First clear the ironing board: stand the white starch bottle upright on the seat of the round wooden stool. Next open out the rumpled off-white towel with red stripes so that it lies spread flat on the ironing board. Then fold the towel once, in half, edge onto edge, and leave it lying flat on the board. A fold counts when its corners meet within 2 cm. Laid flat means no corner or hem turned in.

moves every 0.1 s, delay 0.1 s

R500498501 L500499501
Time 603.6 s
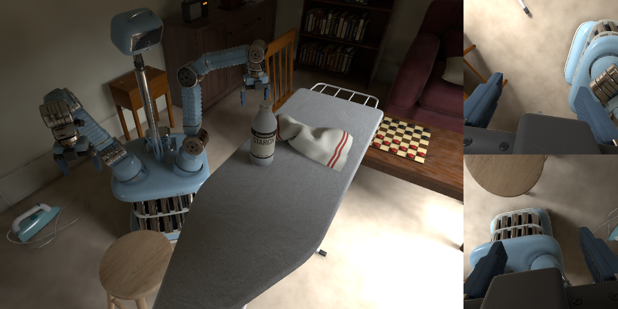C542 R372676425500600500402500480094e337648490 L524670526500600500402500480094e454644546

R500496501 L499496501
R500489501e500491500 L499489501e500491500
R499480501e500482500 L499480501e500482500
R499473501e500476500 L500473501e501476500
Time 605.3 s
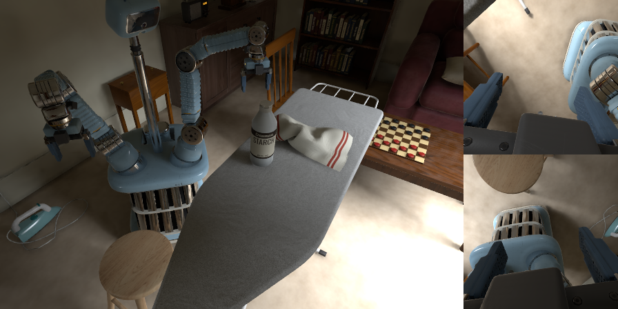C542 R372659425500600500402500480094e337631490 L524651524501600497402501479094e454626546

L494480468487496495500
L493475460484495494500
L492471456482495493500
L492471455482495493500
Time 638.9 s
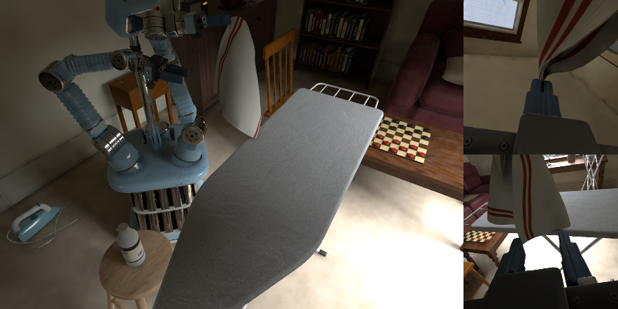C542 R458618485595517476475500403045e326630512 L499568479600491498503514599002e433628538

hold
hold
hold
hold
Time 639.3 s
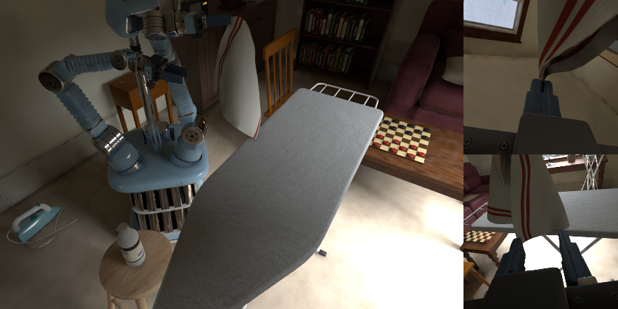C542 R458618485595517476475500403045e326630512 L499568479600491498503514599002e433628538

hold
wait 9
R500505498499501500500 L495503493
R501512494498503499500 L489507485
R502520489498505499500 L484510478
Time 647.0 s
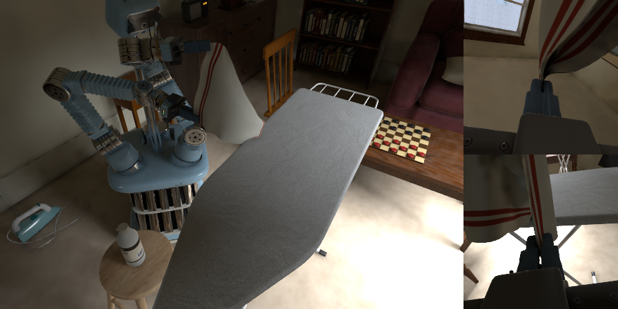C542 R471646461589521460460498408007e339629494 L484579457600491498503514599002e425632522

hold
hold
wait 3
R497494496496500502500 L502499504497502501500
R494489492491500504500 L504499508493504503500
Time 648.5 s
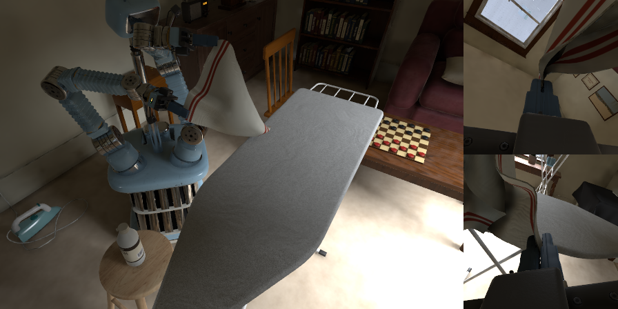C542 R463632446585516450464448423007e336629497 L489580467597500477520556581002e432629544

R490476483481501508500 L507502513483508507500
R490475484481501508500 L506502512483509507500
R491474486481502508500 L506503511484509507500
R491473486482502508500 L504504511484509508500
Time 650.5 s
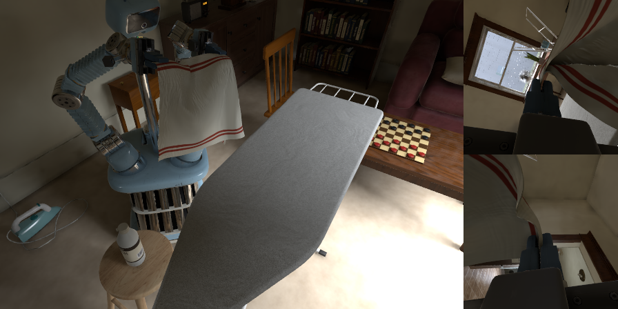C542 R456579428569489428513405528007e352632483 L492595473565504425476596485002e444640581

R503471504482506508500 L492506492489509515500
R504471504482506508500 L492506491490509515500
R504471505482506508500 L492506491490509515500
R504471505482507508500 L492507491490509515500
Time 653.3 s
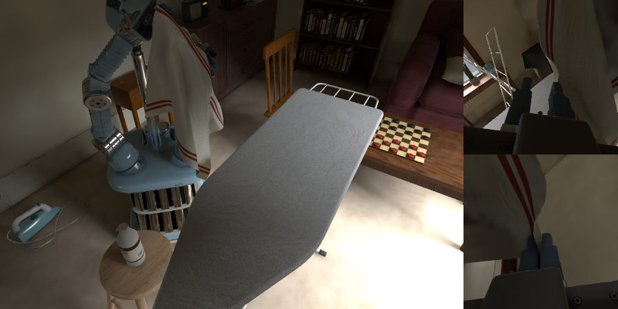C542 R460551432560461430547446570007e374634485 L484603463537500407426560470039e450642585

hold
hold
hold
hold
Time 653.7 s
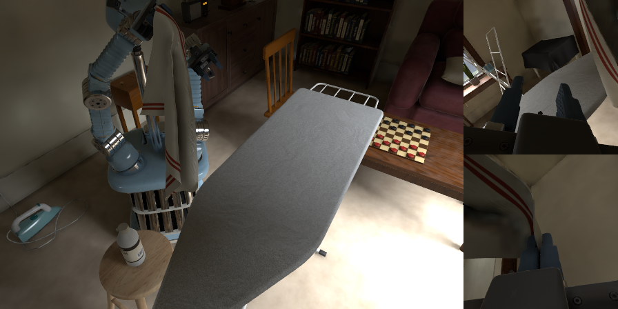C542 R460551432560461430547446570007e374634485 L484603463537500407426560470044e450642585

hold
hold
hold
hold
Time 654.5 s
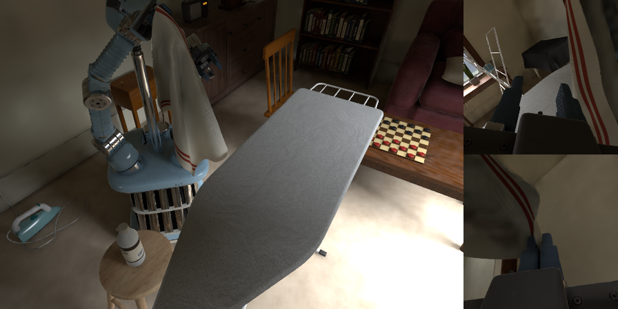C542 R460551432560461430547446570007e374634485 L484603463537500407426560470044e450642585

hold
hold
R498498501498501501500 L494498513
R498498501497501503500 L489500524500500501500
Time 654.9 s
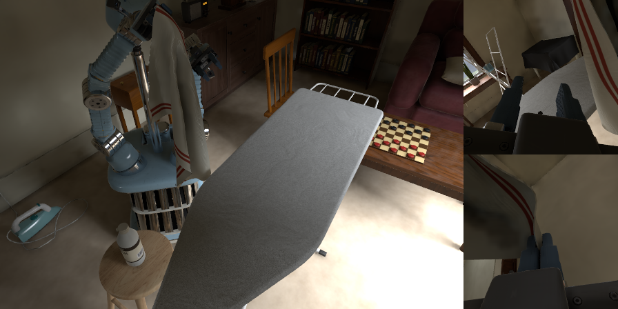C542 R460551431560460430548447570007e374634485 L483603465538500407426560470044e450643586

R498498502496502504500 L481510528501500506500
R499498502496503505500 L476523521502500511500
R499498501495504507500 L474534507503500516500
R499498501494504508500 L476540496504500519500
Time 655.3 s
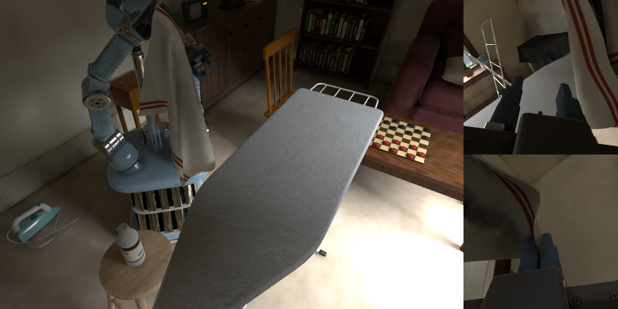C542 R460550432560461430554455571007e374634485 L474613471537508407417548471044e446649593

R499499500493504508500 L477542488504500520500
R499499500492505508500 L476543487504501520500
R499498501493505508500 L476542488504501520500
R499498501494504508500 L477541489504501520500
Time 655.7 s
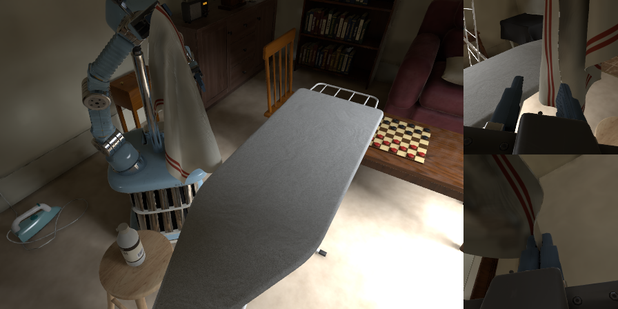C542 R460550432560461430563469571007e374634486 L465630466532522408407525473044e440649593

R499498501495503507500 L477541489504500520500
R499499500495503505500 L478539489504500519500
R499498501496502503500 L481532491504500515500
R499498501498502502500 L486523493503501511500
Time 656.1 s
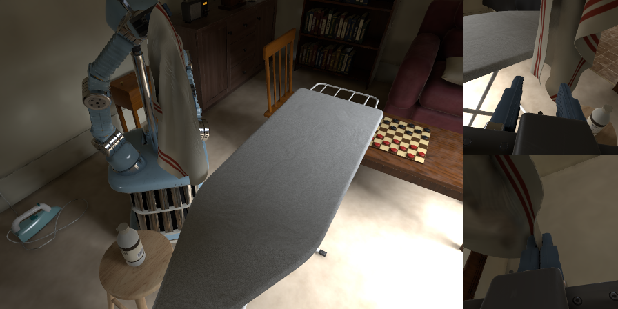C542 R460551432560460430567476571007e374634486 L458643462527532409404505473044e437649591

R499498501499501502500 L492512496501501506500
L497504499500501503500
L499499501
hold
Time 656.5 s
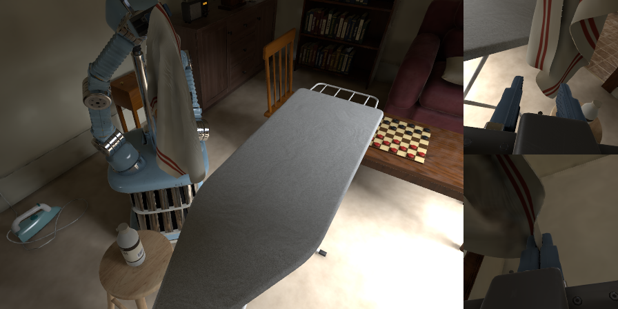C542 R460550432560461430568478570007e374634486 L457647461524534409403500474044e438648591

hold
hold
hold
hold
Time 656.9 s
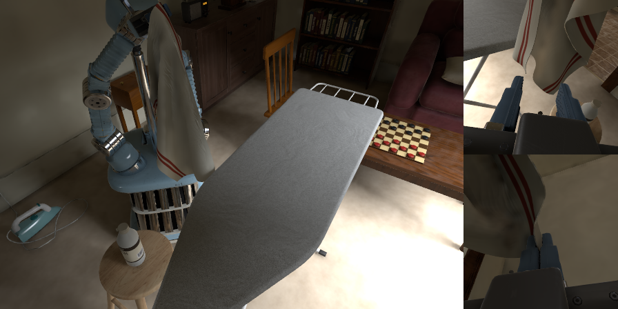C542 R460550432560461430568478570007e374634486 L457647461524534409403500474044e438648591

hold
hold
hold
hold
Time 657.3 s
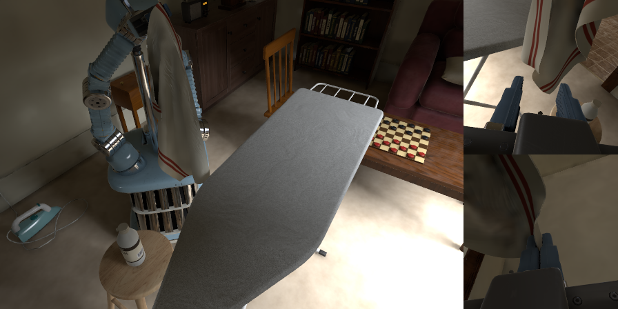C542 R460550432560461430568478570007e374634486 L457647461524534409403500474044e438648591

hold
hold
hold
hold
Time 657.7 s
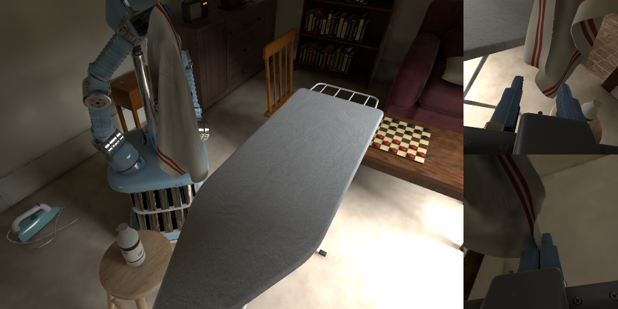C542 R460550432560461430568478570007e374634486 L457647461524534409403500474044e438648591

hold
hold
hold
hold
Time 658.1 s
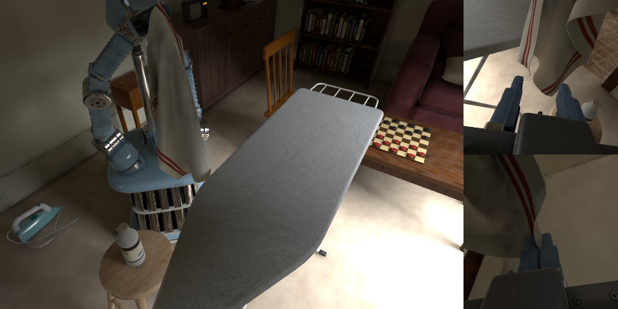C542 R460550432560461430568478570007e374634486 L457647461524534409403500474044e438648591

hold
hold
hold
hold
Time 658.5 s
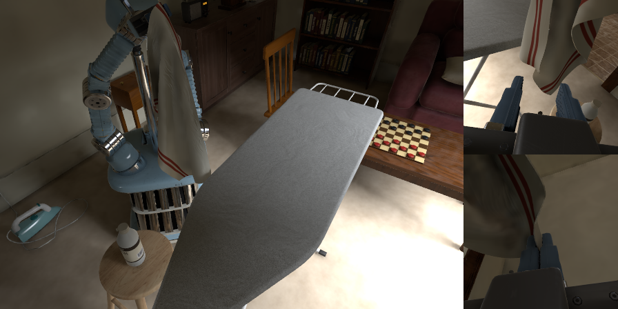C542 R460550432560461430568478570007e374634486 L457647461524534409403500474044e438648591

hold
hold
hold
hold
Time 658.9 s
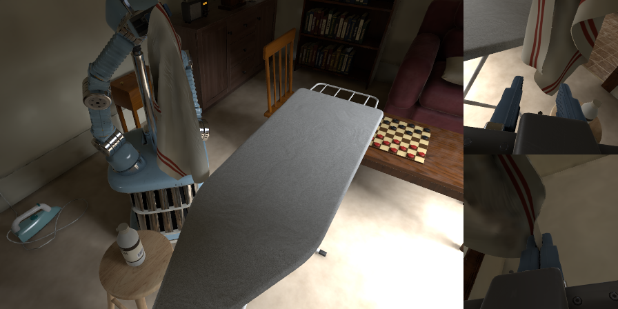C542 R460550432560461430568478570007e374634486 L457647461524534409403500474044e438648591

hold
hold
hold
hold
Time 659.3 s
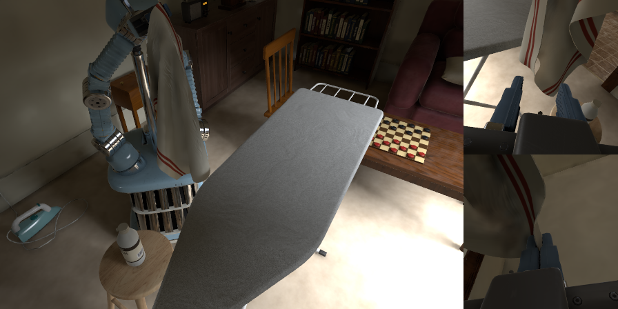C542 R460550432560461430568478570007e374634486 L457647461524534409403500474044e438648591

hold
hold
hold
hold
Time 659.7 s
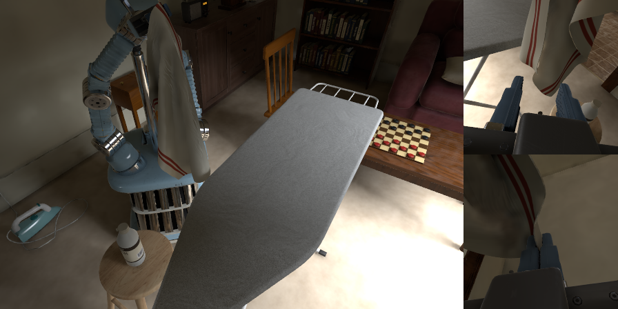C542 R460550432560461430568478570007e374634486 L457647461524534409403500474044e438648591

hold
hold
hold
hold
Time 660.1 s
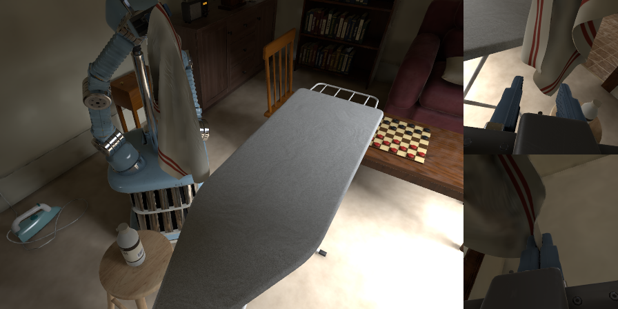C542 R460550432560461430568478570007e374634486 L457647461524534409403500474044e438648591

hold
hold
hold
hold
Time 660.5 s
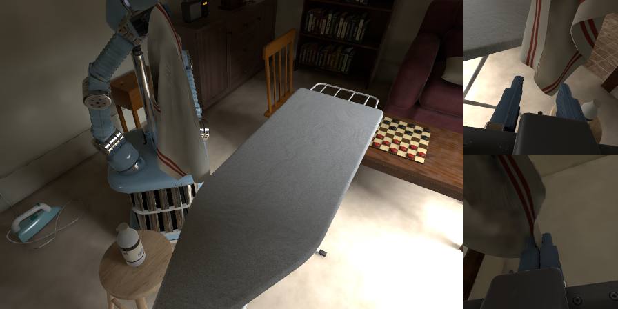C542 R460550432560461430568478570007e374634486 L457647461524534409403500474044e438648591

hold
hold
hold
hold
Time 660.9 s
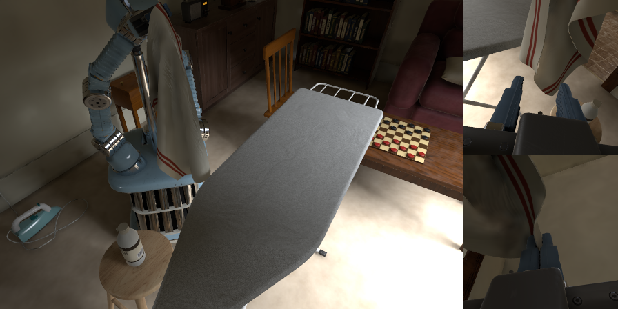C542 R460550432560461430568478570007e374634486 L457647461524534409403500474044e438648591

hold
hold
hold
hold
hold
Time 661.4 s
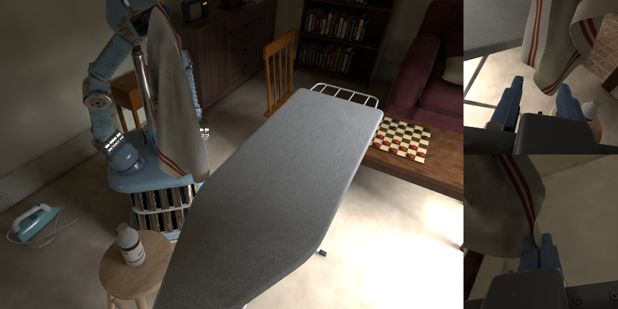C542 R460550432560461430568478570007e374634486 L457647461524534409403500474044e438648591

hold
hold
hold
hold
Le505499500
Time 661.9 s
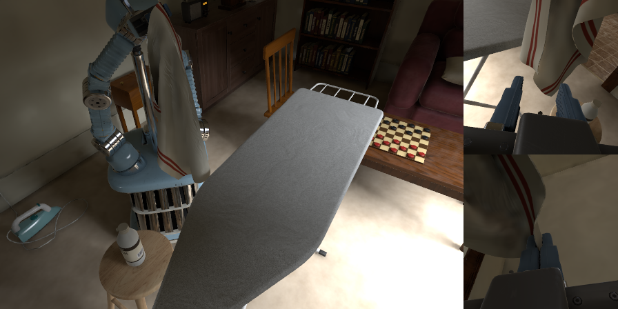C542 R460550432560461430568478570007e374634486 L457647461524534409403500474044e438648591

Le510498500
Le515497500
L500503495499498499500
L499509487498494499500
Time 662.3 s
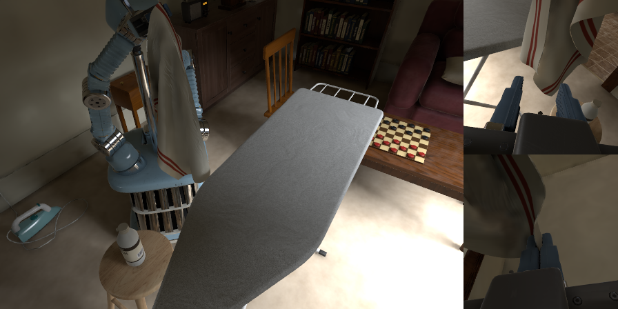C542 R460550432560461430568478570007e374633486 L457647460525534409403500474044e441647591

L500516479496490498500
L500521472495488497500
L501522472495488497500
L500519476496490498500e450502468
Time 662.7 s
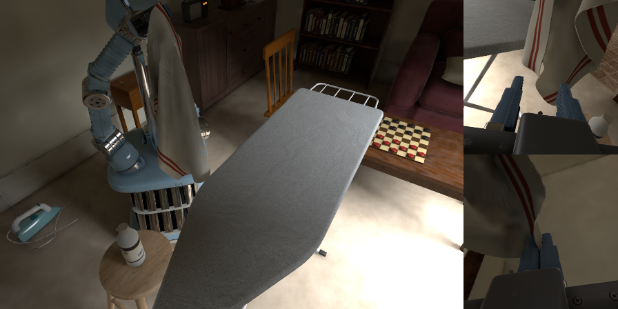C542 R460550432560461430568478570007e374633486 L457655450539528412408502460044e420646580

L500511486497494498500e471502479
L500504494499498499500e489501491
L500500500e498500498
hold
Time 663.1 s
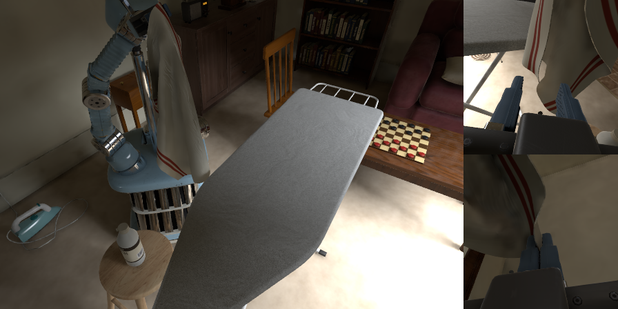C542 R460551432560461430568478570007e374634486 L457658446544525414411502455044e413647574

hold
hold
hold
hold
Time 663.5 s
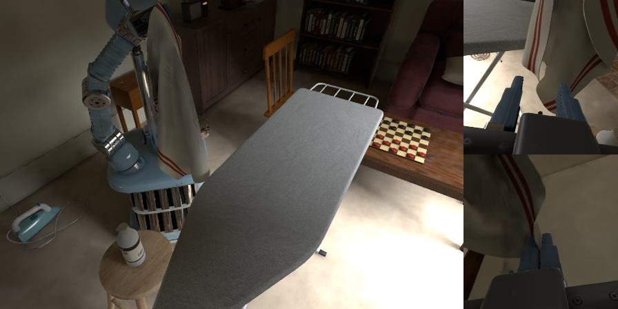C542 R460550432560461430568478570007e374633486 L457658446544525414411502455044e413647575

hold
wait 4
Le506497501
Le514494503
Le521491503
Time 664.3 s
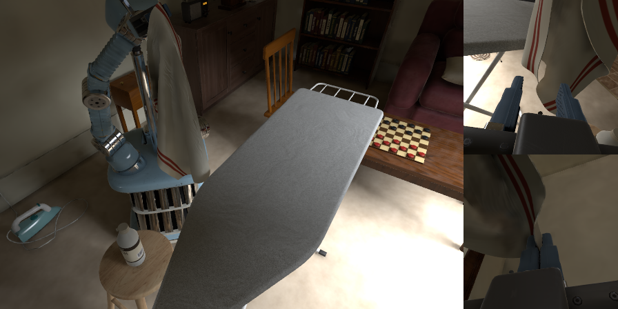C542 R460550432560461430568478570007e374633486 L457658446544525414411502455044e415646575

Le525490503
Le528489502
Le533488502
Le537488500
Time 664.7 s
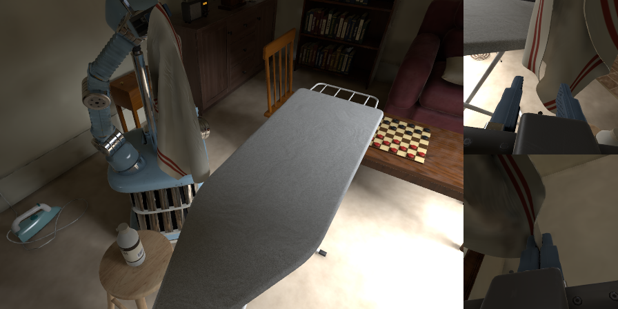C542 R460550432560461430568478570007e374633486 L457658446544525414411502455044e426641577

Le542487498
Re500501497 L500499500500499500500e544487494
L502500495498496500500e520489488
R499499501 L504502489496492500500e489493482
